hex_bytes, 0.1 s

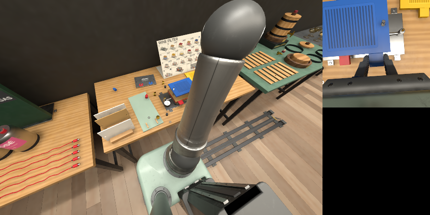R 242 558 510, -15 92 35, 91 -1 41, 33. Base. Camera 676, 0 83 56, 100 0 0

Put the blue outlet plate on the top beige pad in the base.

7DF80184C800800800CE2800800800
